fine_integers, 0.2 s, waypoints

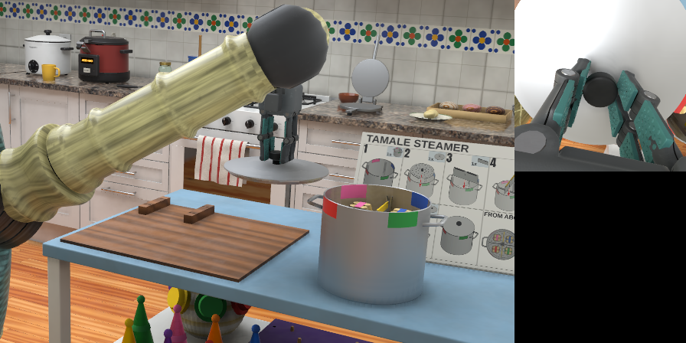R 673 -321 259, 0 1 -100, 24 -97 -1, 33. Camera -543 -1225 566, 77 60 -23, 63 -78 5
67330,-32145,25875,-31133,-3716,-65,3337

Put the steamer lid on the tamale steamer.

68840,-37041,27228,-31197,-3704,-85,2361
